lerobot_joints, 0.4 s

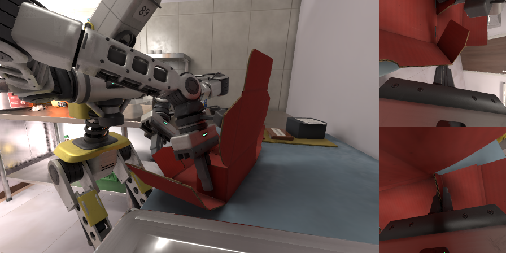R joints 109 26 -117 98 -94 63 73, 513 -98 33, 33 0 -94, -1 -100 0, 2. L joints 90 24 -105 134 -152 57 131, 340 -80 48, 45 -64 -62, -19 -74 64, 0. Torso joints 284. Base. Camera 677 -424 249, -53 81 -24, 83 55 1
{"right_j1.pos": 109.5, "right_j2.pos": 26.2, "right_j3.pos": -116.9, "right_j4.pos": 98.2, "right_j5.pos": -94.0, "right_j6.pos": 63.4, "right_j7.pos": 73.3, "right_grip.pos": 2, "left_j1.pos": 90.2, "left_j2.pos": 23.8, "left_j3.pos": -104.9, "left_j4.pos": 134.0, "left_j5.pos": -151.5, "left_j6.pos": 57.1, "left_j7.pos": 131.4, "left_grip.pos": 0, "t1.pos": 284.0, "forward.pos": 0.0, "left.pos": 0.0, "turn_left.pos": 0.0}

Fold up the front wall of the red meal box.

{"right_j1.pos": 108.5, "right_j2.pos": 26.0, "right_j3.pos": -117.2, "right_j4.pos": 97.5, "right_j5.pos": -93.4, "right_j6.pos": 63.1, "right_j7.pos": 72.7, "right_grip.pos": 0, "left_j1.pos": 91.4, "left_j2.pos": 24.0, "left_j3.pos": -105.0, "left_j4.pos": 133.1, "left_j5.pos": -151.0, "left_j6.pos": 55.8, "left_j7.pos": 130.6, "left_grip.pos": 4, "t1.pos": 283.0, "forward.pos": 0.0, "left.pos": 0.1, "turn_left.pos": 0.0}
